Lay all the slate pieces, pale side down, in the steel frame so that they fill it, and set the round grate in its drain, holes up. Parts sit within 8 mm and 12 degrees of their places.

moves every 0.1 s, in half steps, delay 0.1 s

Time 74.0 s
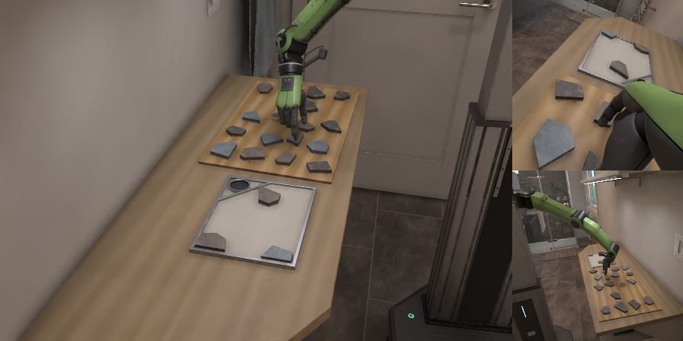C532 R534667576524597499468507405046t515505624i515588625m506543575r490540566e570566579

R592492592492490503500
R581490577495492503500
R566492559496494505500
R537494531
R513498509
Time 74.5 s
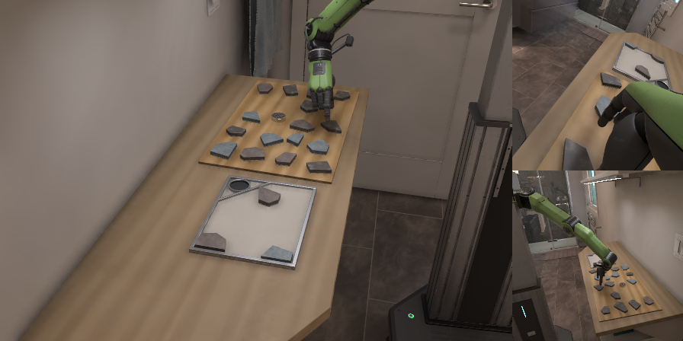C532 R555665598520598495476500403046t515505624i515588625m506543575r490540566e583571586

hold
hold
R500504500500500500500
R500516500e500516500
R501534498e500534500
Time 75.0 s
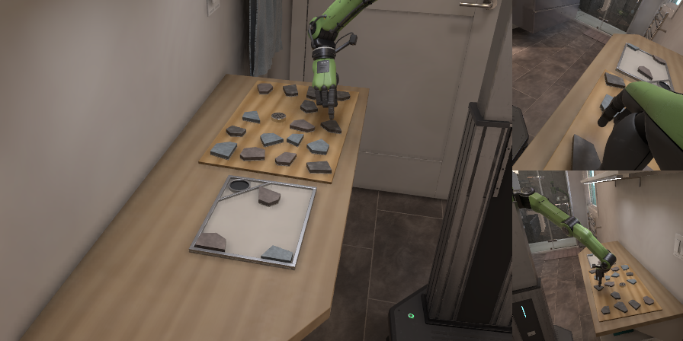C532 R557665599520598495477499403046t515505624i515588625m506543575r490540566e584572587

R500546500e500544500
R499546502e500546500
R499538502e500538500
R500520500e500520500
hold
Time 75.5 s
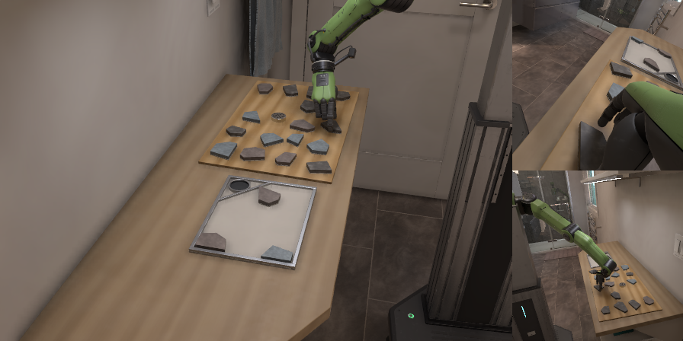C532 R557676599520598494477499403046t515505624i515588625m506543575r490540566e584583587

hold
hold
R500500500
Rt500503500i500496500
Rt500505500i500493500
Rt500505500
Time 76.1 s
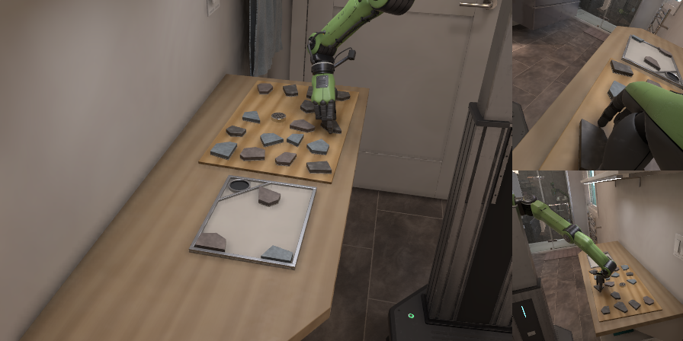C532 R557676599520598494477499403045t515505624i515588625m506543575r490540566e584583587

Rt500505500i500494500
Rt500504500i500495500
Rt500504500i500495500
Rt500502500i500498500
Rt501508500i501492500m500500498r500500498
Rt501515499i501485499m500500497r500500497
Rt501518498i501483498
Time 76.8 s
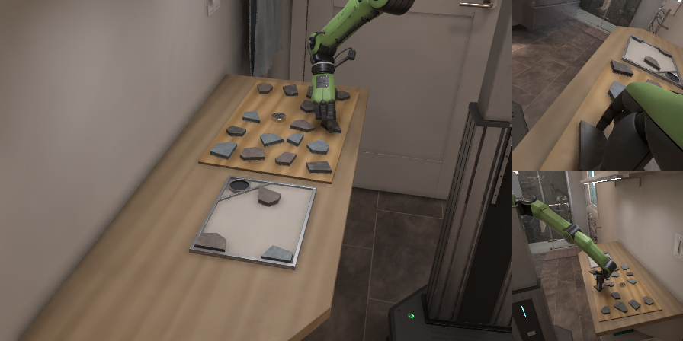C532 R557676599520598494477499403036t515511624i515580625m506543574r490540566e584583587

Rt501519498i501482497m500500497r500500497
Ri502482497m500500497r500500497
Rm500500497
Rm500500497r500501497
hold
Rt501519497m500500497r500501497
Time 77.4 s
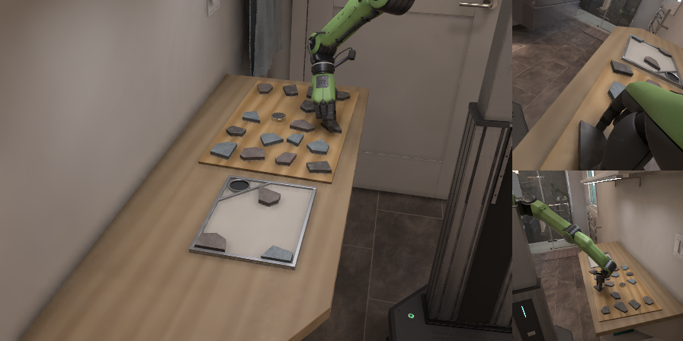C532 R557676599520598494477499403034t515512625i515578626m506544569r490540560e584583587

R500492500e500492500
R500476500m500500497r500501498e500476500
R500462500e499460502
R503456500e500456500
R503464500m500501498r500501499e500462500
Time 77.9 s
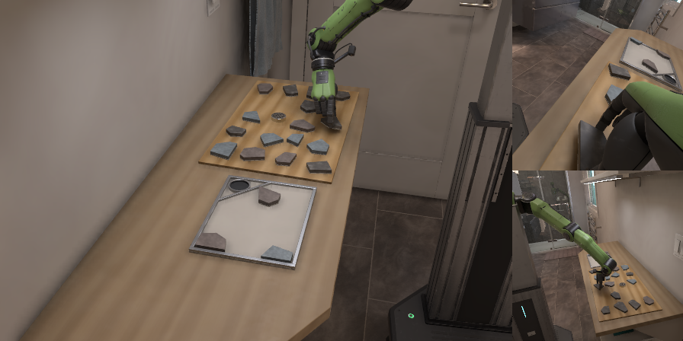C532 R557672599520598494477499403034t515512624i515579626m506544565r490542557e584579587

R501480498e500480500
hold
hold
hold
hold
